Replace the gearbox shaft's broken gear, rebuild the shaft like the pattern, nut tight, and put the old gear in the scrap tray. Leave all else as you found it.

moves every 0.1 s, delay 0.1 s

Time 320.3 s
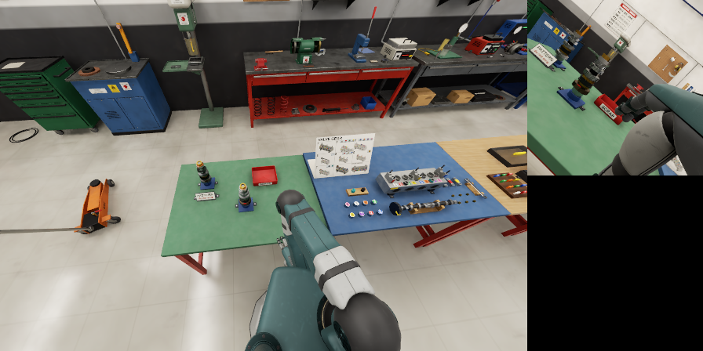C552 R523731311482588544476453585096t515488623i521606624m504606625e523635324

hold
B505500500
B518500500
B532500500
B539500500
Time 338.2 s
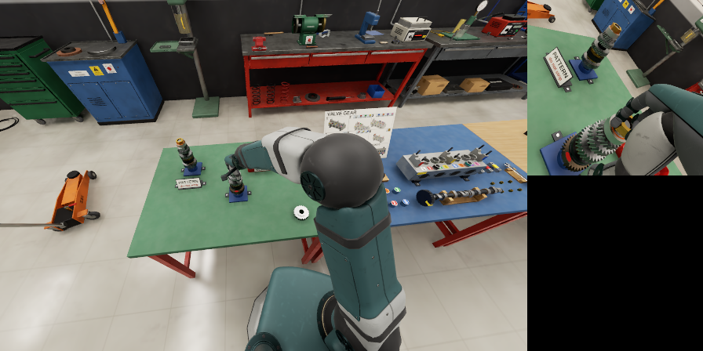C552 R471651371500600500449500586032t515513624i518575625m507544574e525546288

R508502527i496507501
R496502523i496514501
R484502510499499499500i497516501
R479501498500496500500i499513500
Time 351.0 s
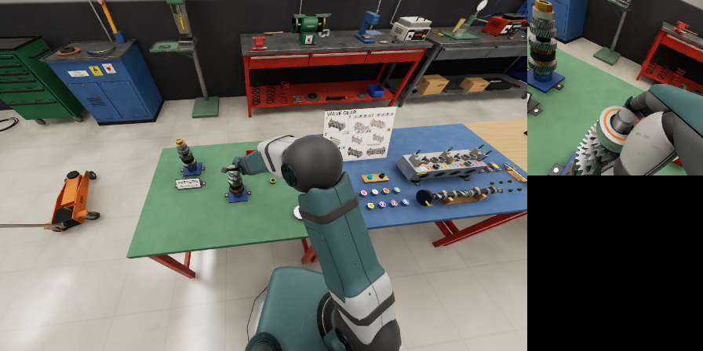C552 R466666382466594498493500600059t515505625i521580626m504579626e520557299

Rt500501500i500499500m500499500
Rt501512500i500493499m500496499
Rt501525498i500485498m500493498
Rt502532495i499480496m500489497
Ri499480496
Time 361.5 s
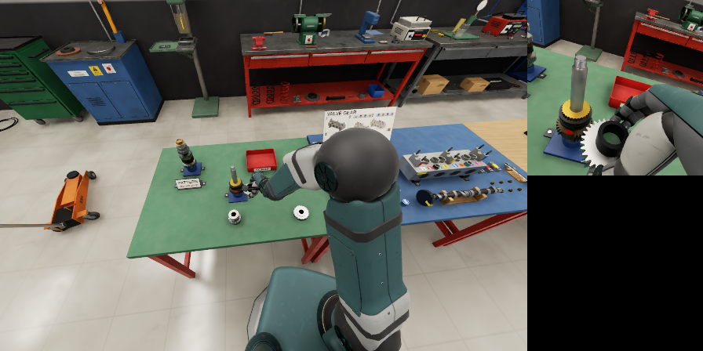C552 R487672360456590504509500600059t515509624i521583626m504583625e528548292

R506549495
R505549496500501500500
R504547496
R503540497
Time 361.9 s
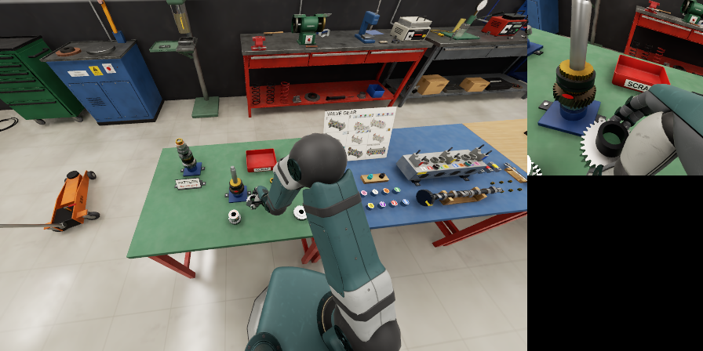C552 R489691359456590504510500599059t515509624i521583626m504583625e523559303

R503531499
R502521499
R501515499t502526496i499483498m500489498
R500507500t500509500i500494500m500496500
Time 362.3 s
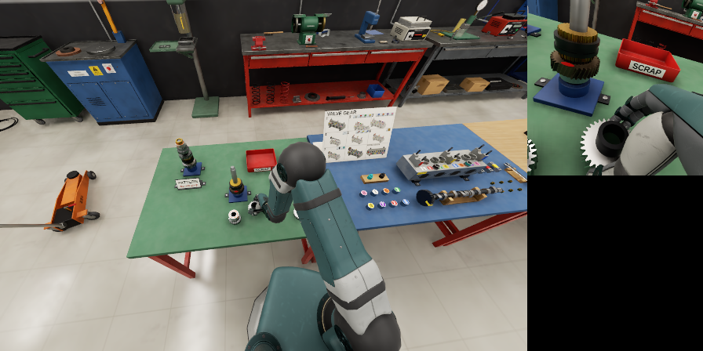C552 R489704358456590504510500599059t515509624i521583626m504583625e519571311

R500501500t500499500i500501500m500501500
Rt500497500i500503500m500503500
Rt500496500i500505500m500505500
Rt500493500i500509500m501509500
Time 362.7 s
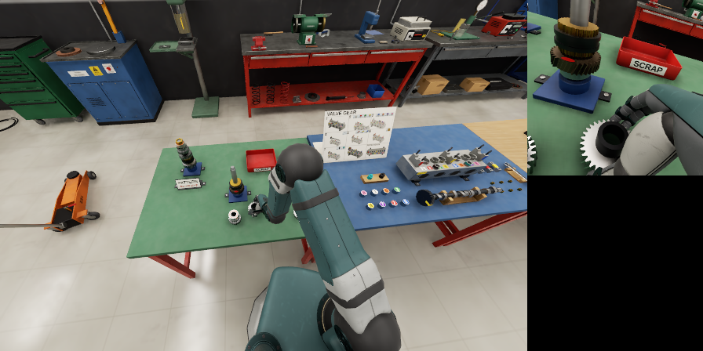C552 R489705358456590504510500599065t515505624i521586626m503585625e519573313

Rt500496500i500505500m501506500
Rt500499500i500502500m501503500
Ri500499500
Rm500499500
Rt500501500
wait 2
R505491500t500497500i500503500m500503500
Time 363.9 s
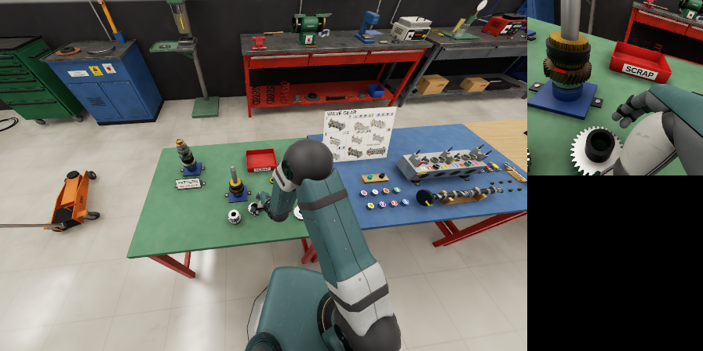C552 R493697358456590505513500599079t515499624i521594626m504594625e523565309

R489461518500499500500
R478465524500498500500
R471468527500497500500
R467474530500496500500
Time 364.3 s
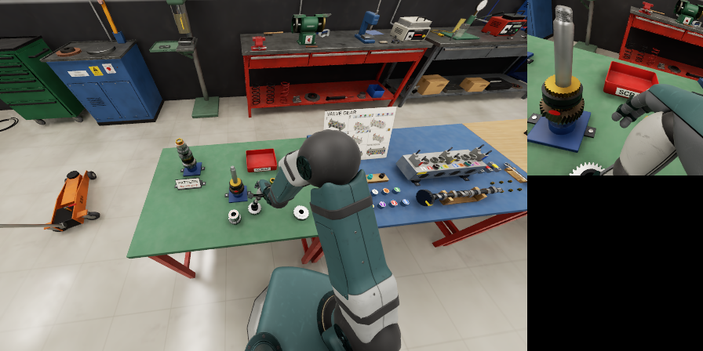C552 R488679366456590505512500599078t515500624i521593626m504594625e526553299

R466483531500496500500
R465497529500496500500
R467510525500497500500t500504500i500497500m500496500
R475519515501497501500t500508501i500496501m500497500
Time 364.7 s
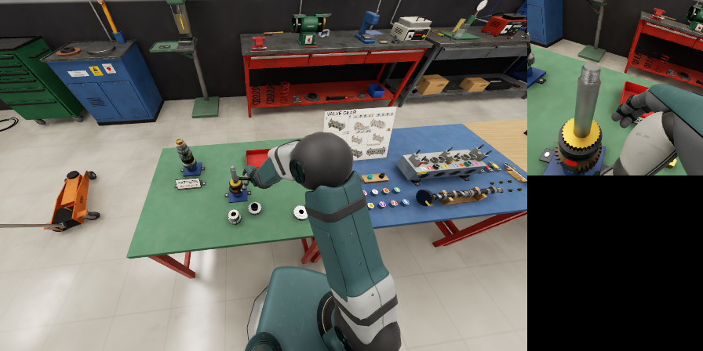C552 R475673378457590502507501600078t515500624i521593626m504594625e522556300

R483522506501498501500t500503500i500497500m500497500
R490518501t500510500i500494500m500497500
R494513500500499500500t500498499i500500499m500499500
R497507500t500507500i500498500m500496500
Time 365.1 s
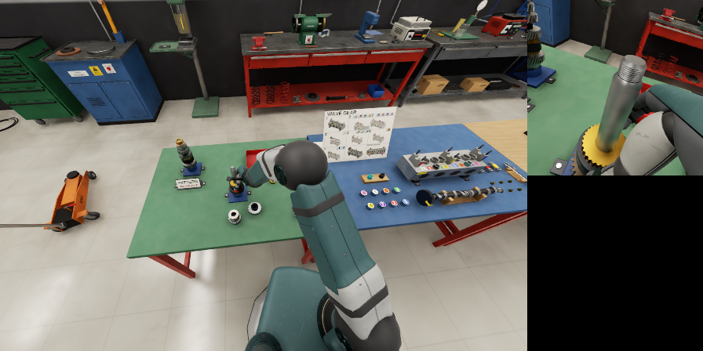C552 R467681382456590501504500600068t515506625i521588626m504590625e517565306

Rt500496500i500503500m500501500
Ri500502500m500501500
Rt500499500i500497500m500495500
Rt500499500i500497500m500495500
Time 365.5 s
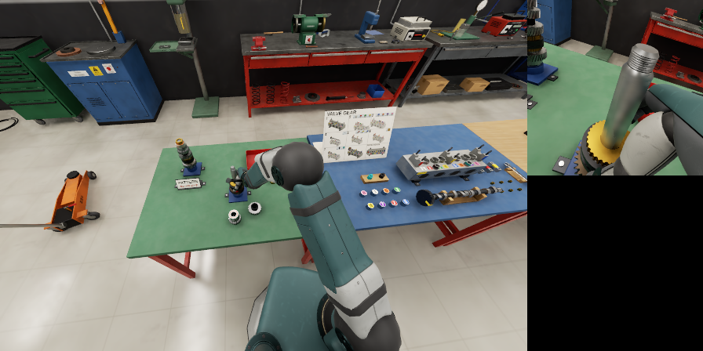C552 R466683382456590501503500600070t515505625i521589626m504589625e516566307

Rt500499500i500496500m500495500
Ri500496500m500495500
Rm500495500
Rt500499500i500496500m500499500
R500500499t500503500i500499500m500499500
Rt501514500i500493499m500496499
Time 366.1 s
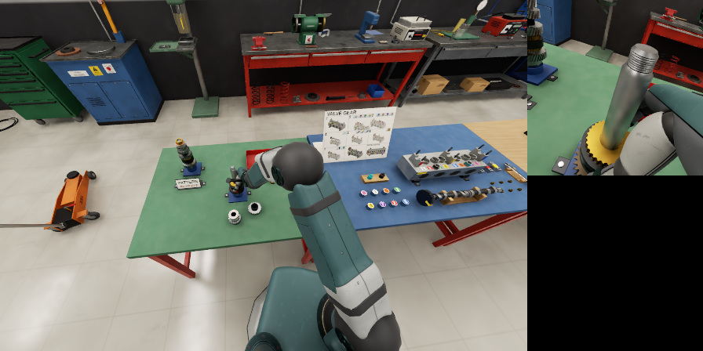C552 R466683382456590501503500600064t515504625i521583626m504582626e516566307

Rt501526498i500485498m500491498
Rt502532495i499480497m500489497
Ri499480497
Rt502533494i499477496m500485497
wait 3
R501490500
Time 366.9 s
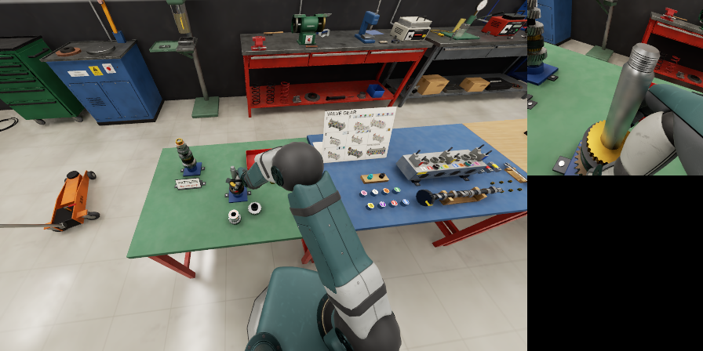C552 R466683382456590501503500600057t515509625i521582625m504581625e516566307

R501479500
R501464500
R500454500
R500448499
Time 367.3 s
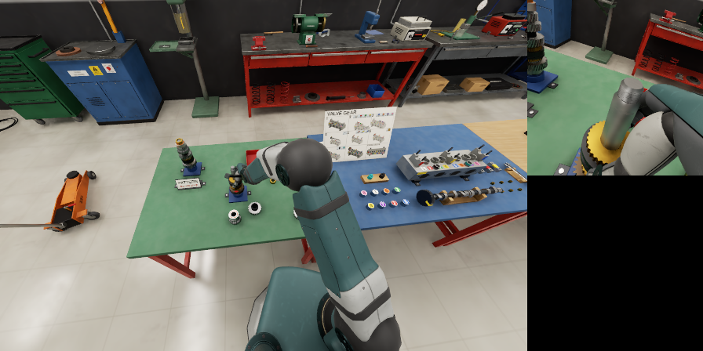C552 R466671382456590501503500600057t515509625i521581625m504581625e519559301

R501444499
R501443499
R501445499
R500451499
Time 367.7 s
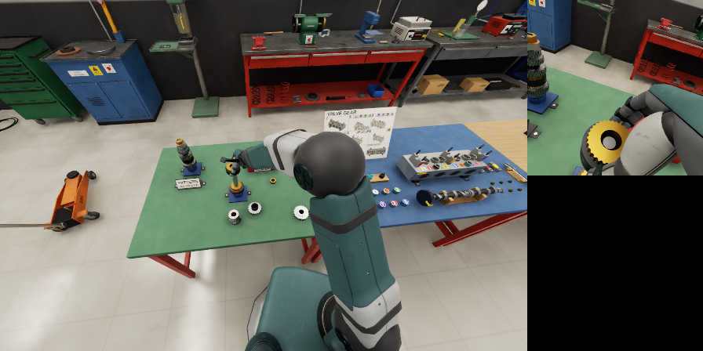C552 R466647382456590501503500600057t515509625i521581625m504581625e525548291

R501459500
R505473501500501500500
R511486501500502500500
R524497502500504500500
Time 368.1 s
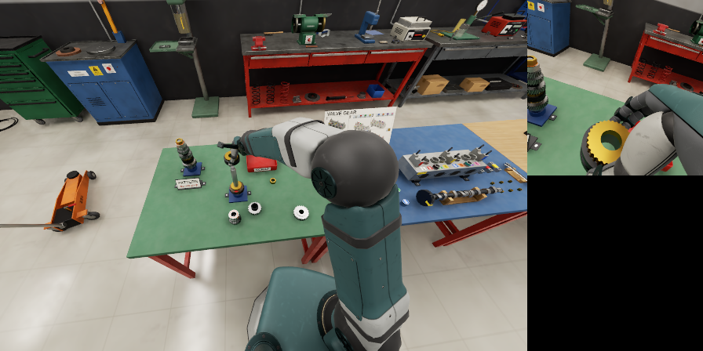C552 R468636382456590502504500600057t515509625i521581625m504581625e528544286

R536504504500506500500
R544510505501508500500
R547517505500508500500
R541528505500507500500
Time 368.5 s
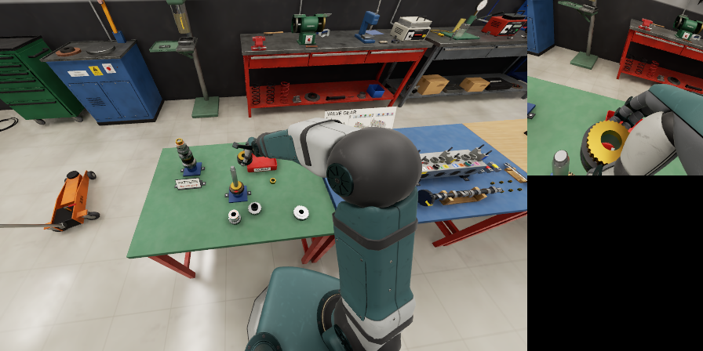C552 R485640384457590506515500599057t515509625i521581625m504581625e533542286

R533537504500506500500
R522545503500504500500
R513549502500502500500
R507550500
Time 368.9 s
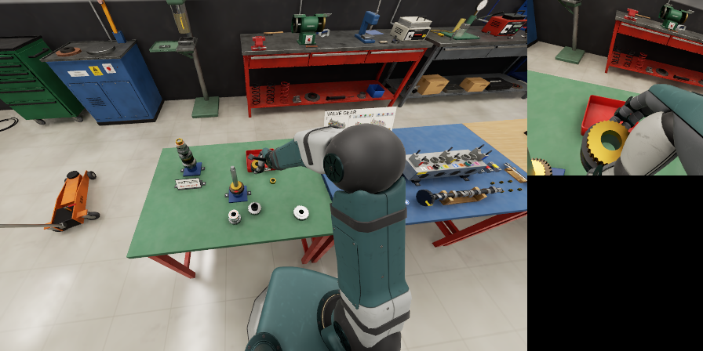C552 R495660386457590509521500598057t515509625i521581625m504581625e533549295

R503550500
R501550500500500500500
R501550500
R501550499
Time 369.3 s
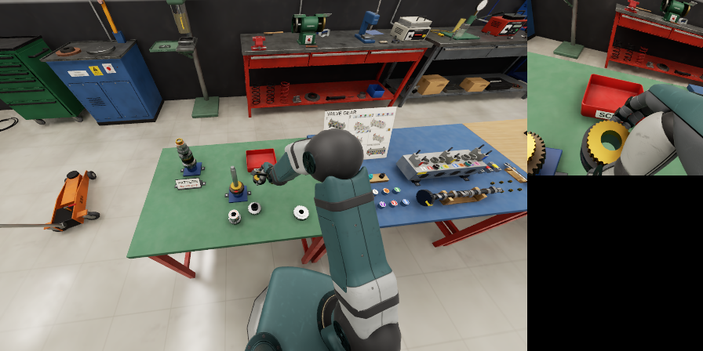C552 R496680386457590509521500598057t515509625i521581625m504581625e530558305

R501548499
R501541499
R501532499
R501521500
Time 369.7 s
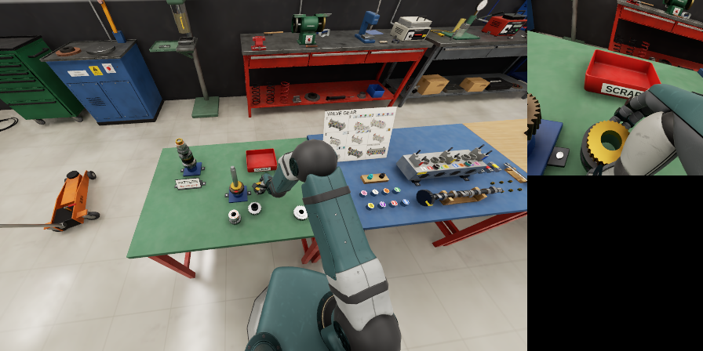C552 R496700385457590509521500598057t515509625i521581625m504581625e527573315

R501515500t501525496i499483497m501490498
R501507500t500509500i500494500m500496500
R501501499t500499500i500501500m500501500
Rt500498500i500504500m500504500
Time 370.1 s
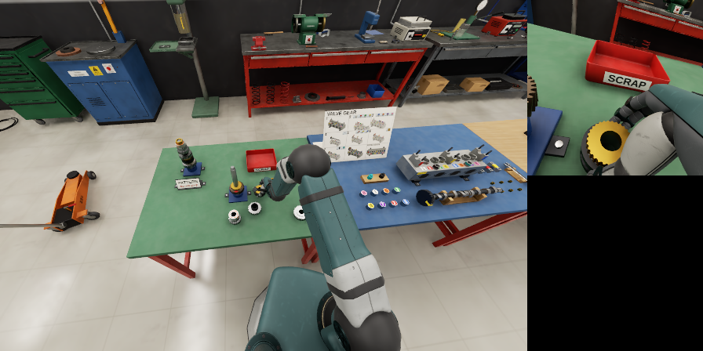C552 R496706386457590510521500598059t514507625i521581625m504581625e526579319

Rt500496500i500505500m500506500
Rt501495500i500508500m500509500
Ri500506500m500506500
Rt501500500i500503500
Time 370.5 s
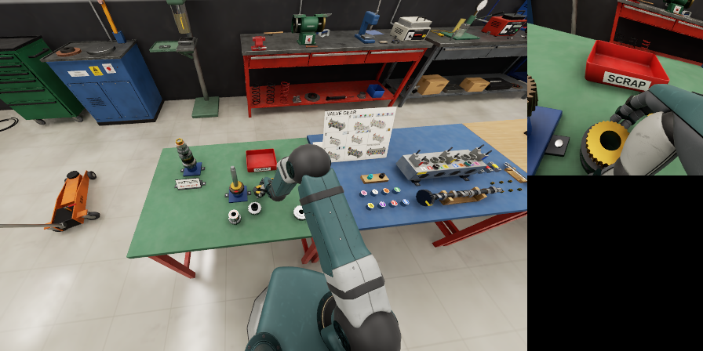C552 R496705386457590509521500598073t515502625i521589626m504589625e526579319

hold
hold
R503494499t500498500i500503500m500504500
R506487499500501500500
R508482498500502500500i500503500
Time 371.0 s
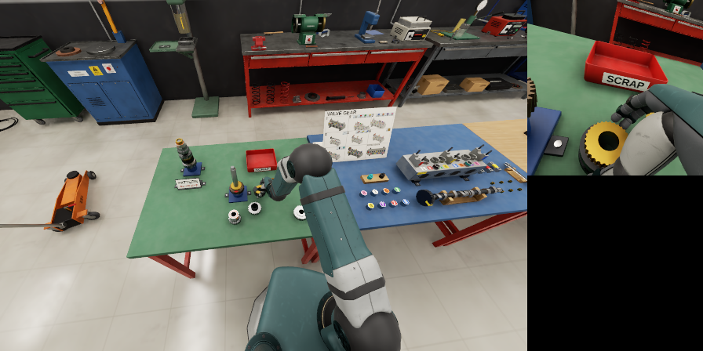C552 R497704385457590510522500598075t515502625i521591626m504592625e526578318

R510480498
R509482498500501500500
R506487499500501500500
R503493500
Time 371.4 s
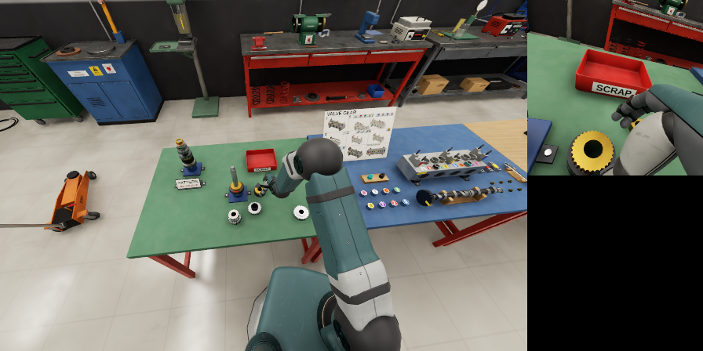C552 R500696385458590511524500597078t515500625i521593626m504594625e529571315

hold
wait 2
Rt500498500i499502500m500494499
Rt500495500i497506500m501473491
Rt500491499i495510499m501459473
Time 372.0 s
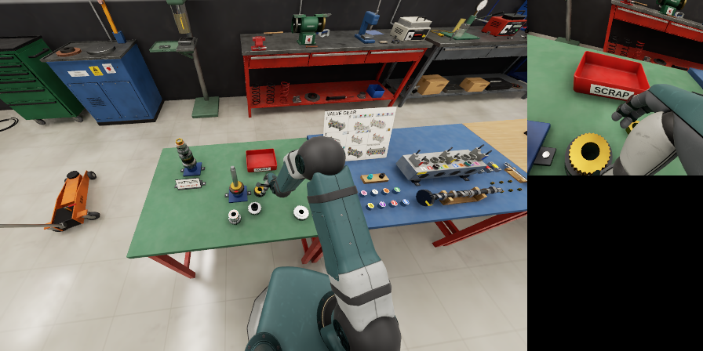C552 R501695385458590511524500597078t515500625i521594626m504593625e530569314

Rt500490498i495510498m502459460
Rm503476460
Rt500495499
hold
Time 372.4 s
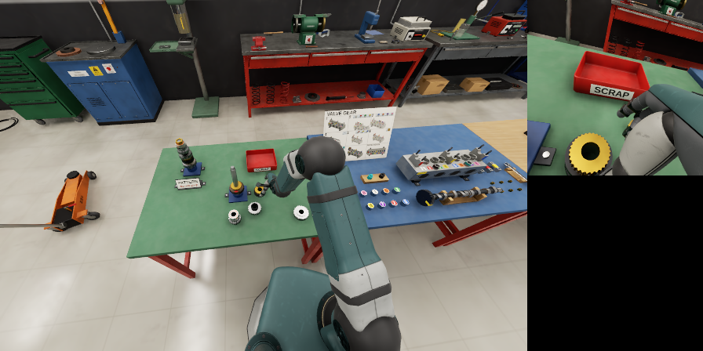C552 R501695385458590511524500597070t515490623i516605624m506545586e530569314

Rt500499500m500500496
R499499499t500511502i500495502
R492494499500500501500t500512502i500489502
R484489498500499502500t500515501i500489501
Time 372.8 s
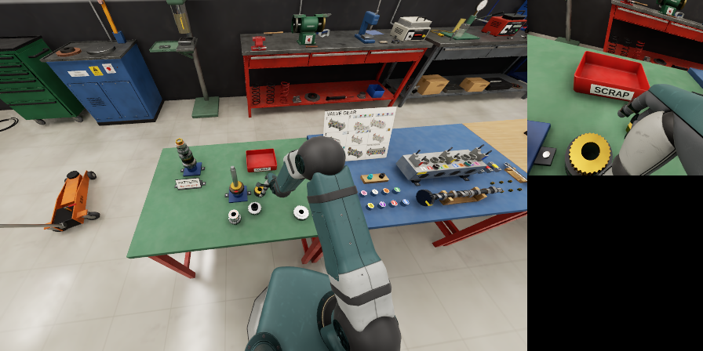C552 R500695384457590511524500597066t515493624i515603625m506544574e529569314

R474483496501498503500t500510500i500488500
R465478495501497504500t500503500i500497500m500500499
R461475495501497505500t500502500i500496500m500499500
R459476494501497505500t500506500i500494500
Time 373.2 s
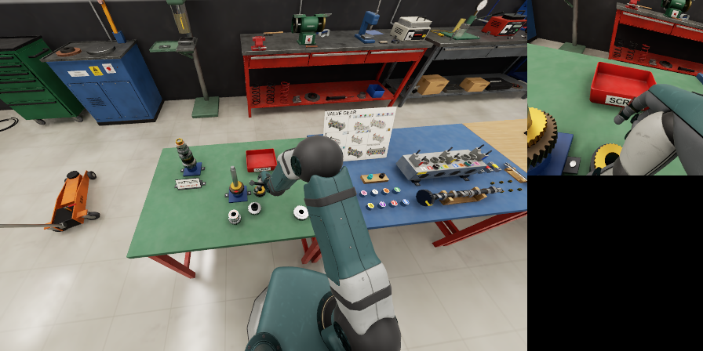C552 R488687383452587510521500598049t515504625i515591626m506544574e524564309

R460484495501496505500t500515499i500486500m500500497
R462496497501496504500t500501500i500498500m500501500
R470507499500497502500t500507500i500492500m500500499
R479515500500498501500t500496500i500503500m500500502
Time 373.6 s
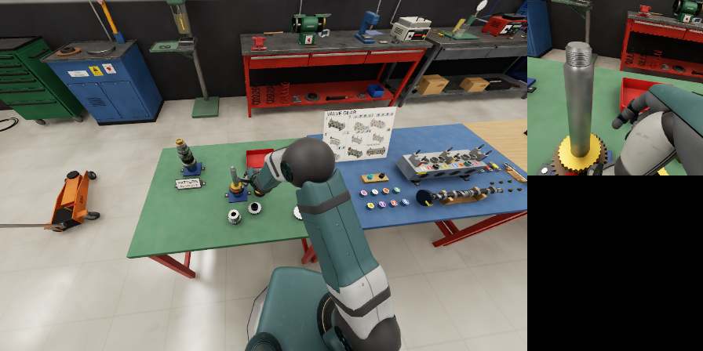C552 R473681382447584509516500599035t515513624i515581626m506544572e520564307

R486515500500498501500
R492511500
R496506500
hold
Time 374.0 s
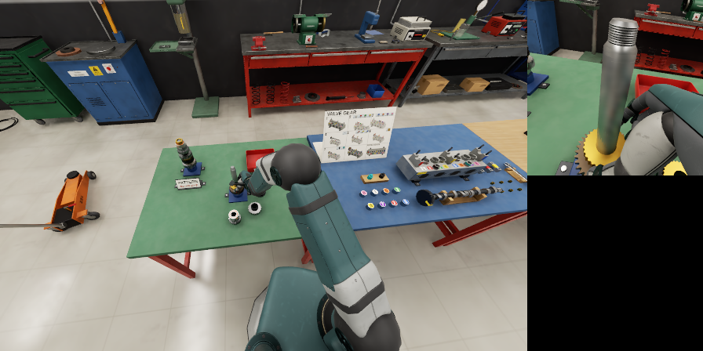C552 R466687382446584507513500599039t515510625i515584626m506544574e516569309

hold
Rt500505500i500496500
hold
Rt500505500i500496500
Rt500504500i500495500
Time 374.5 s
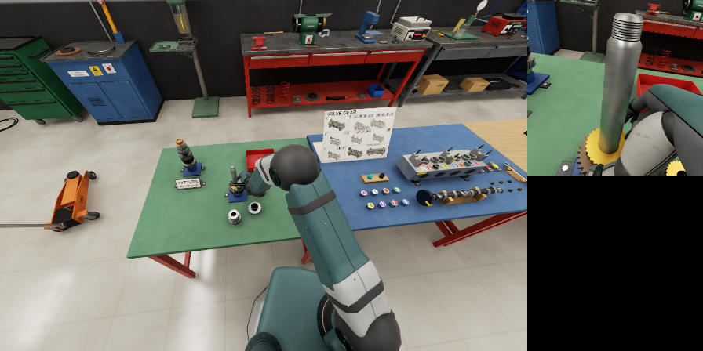C552 R466687382446584507513500599035t515512625i515581626m506544574e515570309

Rt500498500i500495500
Rt500499500i500499500
Rt500508499i500493499m500500499
Rt501517498i501486498m500500497
Rt502522497i502481497
Rt501520497m500500497
Rt501522496i502479496m500500497
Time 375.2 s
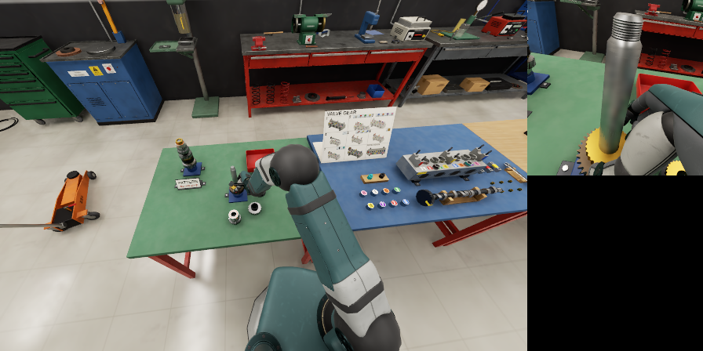C552 R466687382446584507513500599031t515515624i515578626m506544572e515570309

Rm500500497
Rm500500497
R500498500m500500497
R500490500
R500479500m500500497
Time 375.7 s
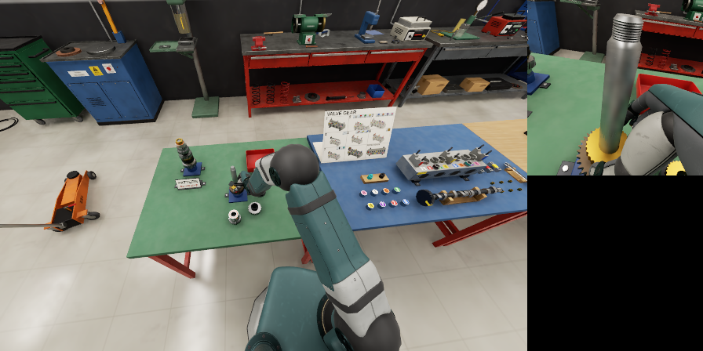C552 R466687382446584507513500599031t515515624i515578626m506544567e515570309

R500466500
R501457500
R501451500m500501498
R500448500
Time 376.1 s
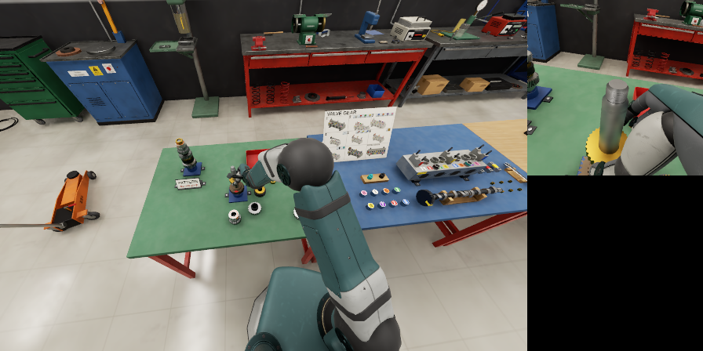C552 R466672382446584507513500599031t515515624i515578626m506544565e518561303

R500447500
R501448500
R503454499
R506463497
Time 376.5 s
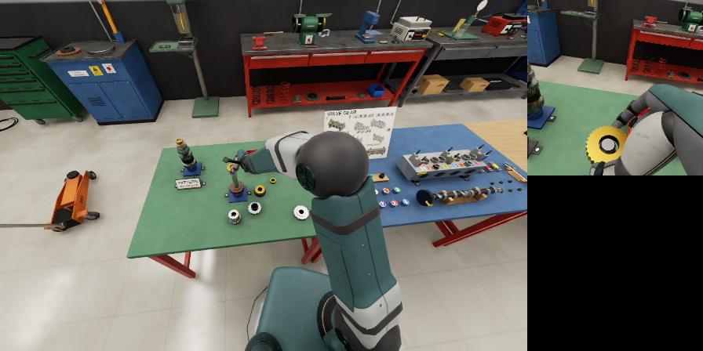C552 R467647382446584507514500599031t514515624i515578626m506545563e525547290

R516481495500502500500
R526498492500504500500
R536512489500505500500
R543519487500506500500
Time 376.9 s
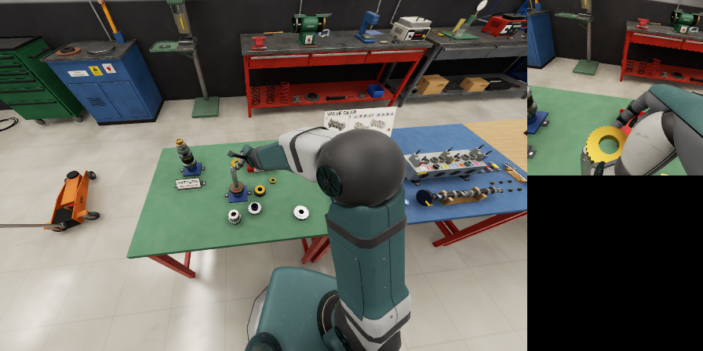C552 R475644379446584510517500598031t515515624i515578626m506545563e529544286

R545521487500507500500
R546522487500507500500
R546522487500508500500
R547522487499508500500
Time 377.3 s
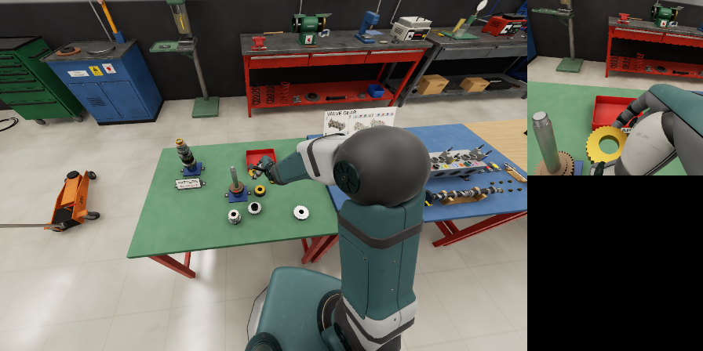C552 R496654373447583516529500596031t514515624i515578626m506545563e536542286

R546522487499508499500
R547522486500509499500
R547522486500509500500
R547522487500510500500
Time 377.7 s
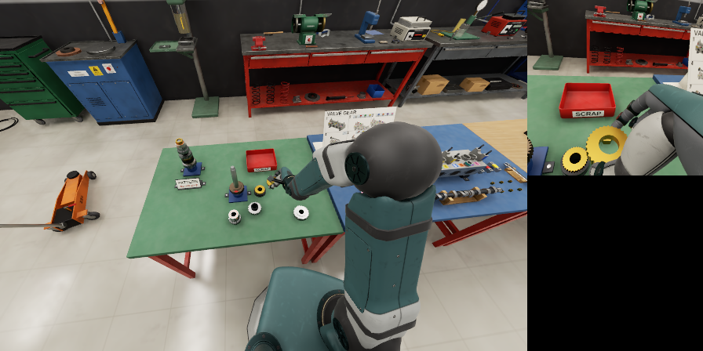C552 R516664367450584523542500591031t514515624i515578626m506545563e541543289

R547522487500510500500
R547522487500510499500
R547522486500511499500t503521496
R547522486500511500500
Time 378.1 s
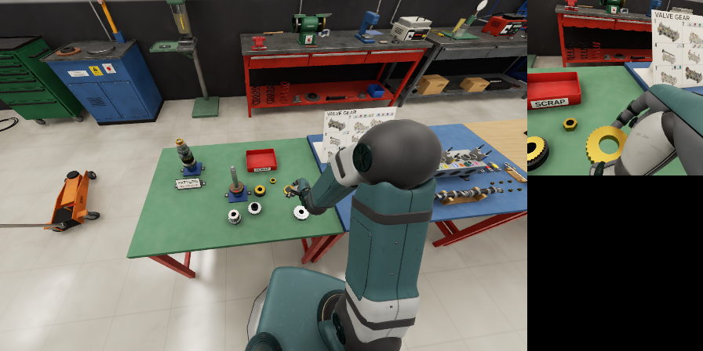C552 R533672362454584529553500585031t514515624i515578626m506545563e545545294

R547522486499512500500
R547521487499512500500
R545520487500511499500
R542519487500511499500
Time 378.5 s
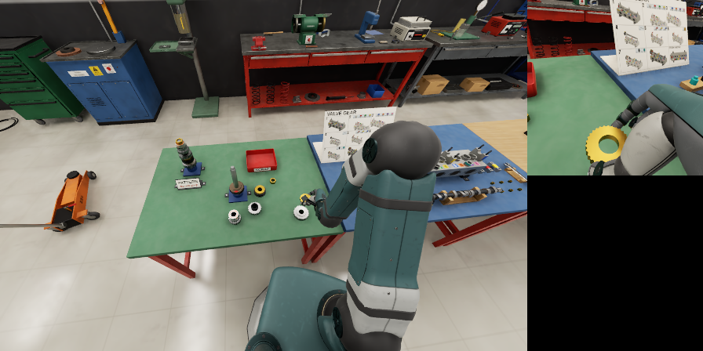C552 R555683355460584537569500573031t516515624i515578626m506545563e557553303

R534515490500509500500
R524510493500506500500
R513505497500503499500
hold
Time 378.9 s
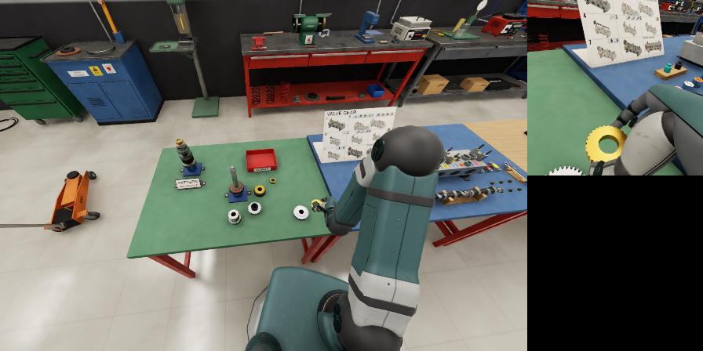C552 R565688352464584541575500566031t516515624i515578626m506545563e563557306

hold
hold
R491504499500498500500
R480509499500495500500
R468513499500492500500
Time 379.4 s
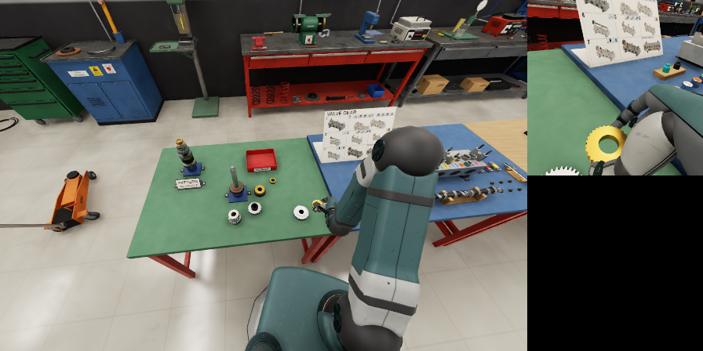C552 R563689352463584540574500567031t516515624i515578626m506545563e561559308

R463516499500490500500
R469518499500492500500
R479519499500495500500t500521497
R489517500
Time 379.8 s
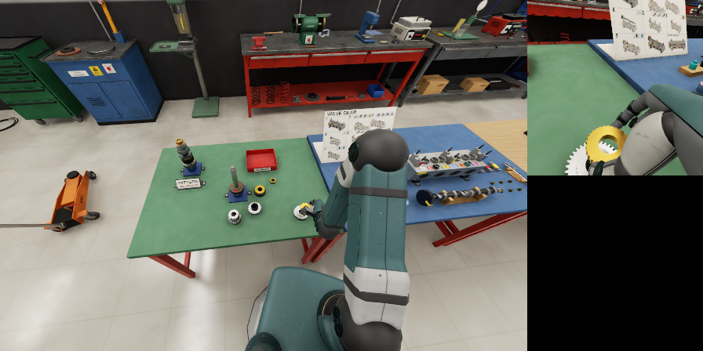C552 R550697351459584535565500576031t516515624i515578626m506545563e555567316

R496514500500499500500t500516498i501484498
R499507500t501505499i500495499
Rt501499500i500501500
Rt501497500i500503500
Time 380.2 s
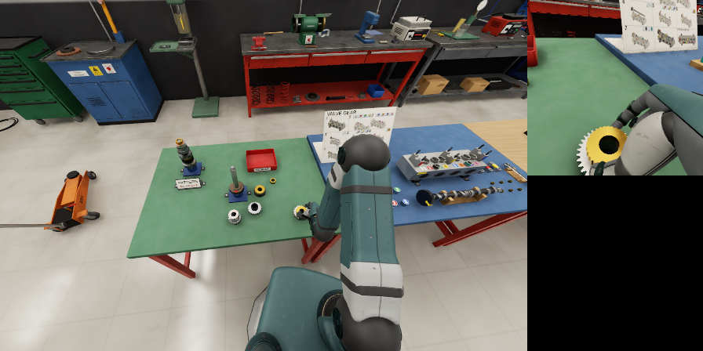C552 R548701352458584535564500577033t515514624i514578626m506545563e554571318

R500500499t501495500i501505500
Rt501494500i501506500m500499505
Rt500496500m500498507
Rt500499500i500502500m500498508
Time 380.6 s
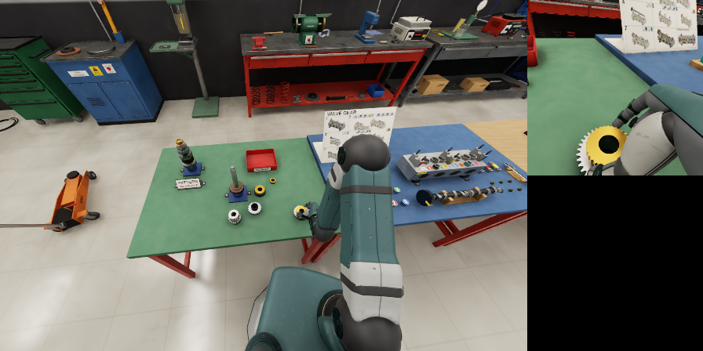C552 R548701351458584535564500577039t515510625i515583626m506544564e554571318

Rm500500506
Rm500501504
hold
hold
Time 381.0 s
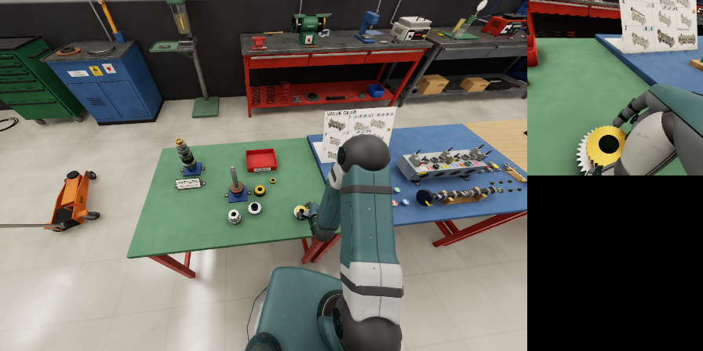C552 R548701351458584535564500577041t515508624i515585626m506543573e554571318

R504492497500501500500t500497500i500503500m500500501
R508484494500502500500
R509482493500503500500
R508485494
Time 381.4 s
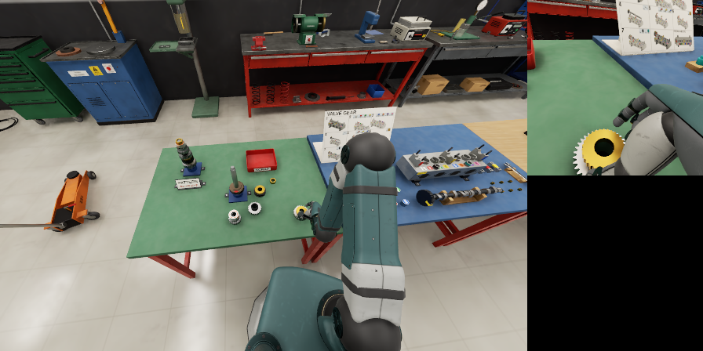C552 R550697350459584536565500576044t515506625i515588626m506543574e556566315

R504492496500501500500
R501497499
hold
hold
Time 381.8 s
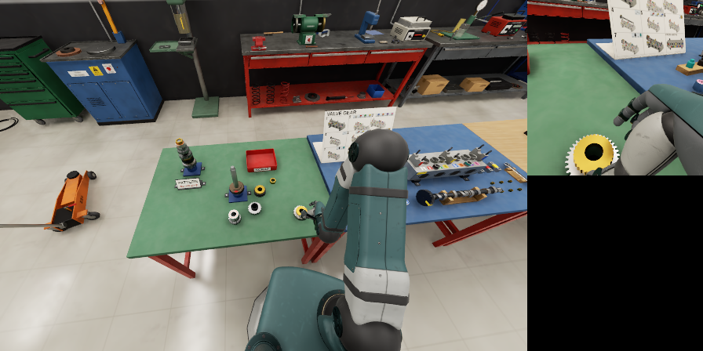C552 R551694348460584536567500575045t515506624i515588626m506543574e556564313

hold
Rt500498500i501503500m500500504
Rt500492500i502509500m499505522
Rt500486499i504514499m498527543
Rt500485499i505513499m498552545
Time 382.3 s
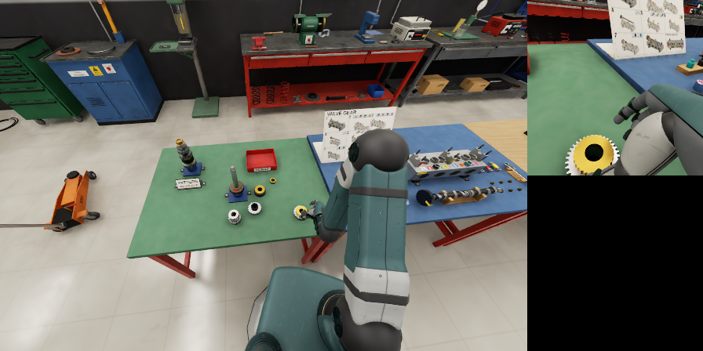C552 R551694349460584536567500575053t515501625i516594626m506544588e556564313

Rt500489499i504509499m498556528
Rm500538509
Rm500518500
hold
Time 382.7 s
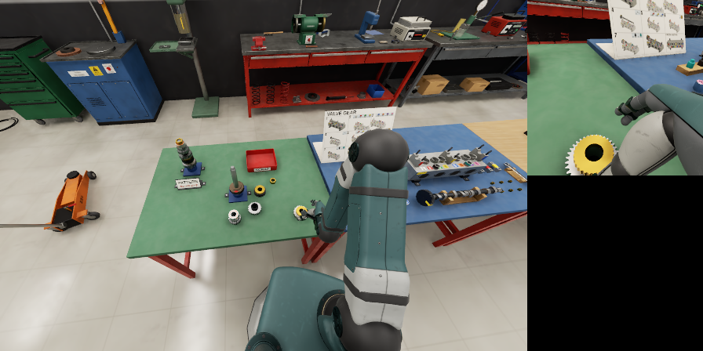C552 R551694349460584536567500575096t515488623i521605625m504603626e556564313

hold
R490498504500497500500t500507501i500496501m500496500
R478496509499493500500i500495501
R466494515499489499500m500495500
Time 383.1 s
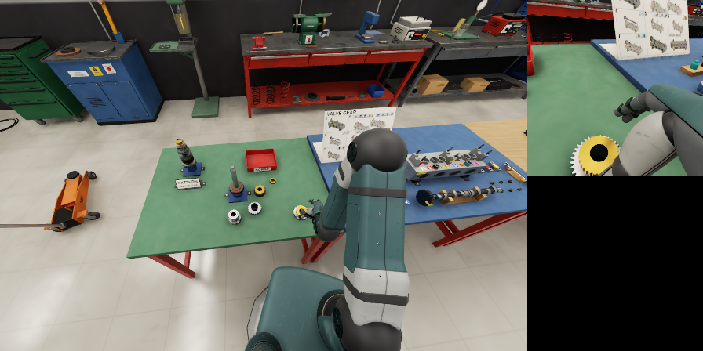C552 R547693350458584534563500578093t516493624i521599626m504603625e553563312

R457492519499487498500m500496500
R451491520499486499500
R449491521499486499500
R449491521499486498500
